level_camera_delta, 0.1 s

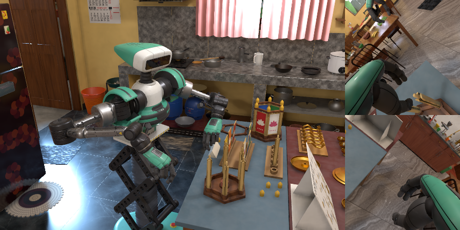R -51 700 989, 0 100 0, 95 0 -31, 34, tips 15 22 124, 24 71 125, 6 71 125, -10 40 66, -21 39 60. L 166 744 1314, 0 100 -8, 46 7 88, 38, tips 15 -21 124, 23 -73 126, 6 -74 126, -10 -41 66, -22 -39 60. Base. Camera 1031, -1 40 92, 100 2 0

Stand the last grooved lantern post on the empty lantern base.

R500500500500500500501t500500500i500500500r500500500l501500499 L512455506500484500501t500500500i500500500m500501501r500500500l500501499
